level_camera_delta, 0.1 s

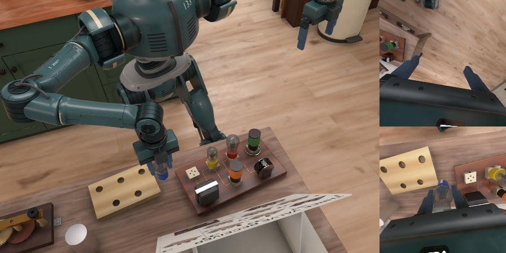R -141 764 510, -2 100 0, 91 2 41, 42. L 338 590 838, 0 100 0, 83 0 55, 110. Base. Camera 884, -6 76 65, 100 7 0

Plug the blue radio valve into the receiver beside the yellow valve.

R549496516500499499490 L500500500 B500500500
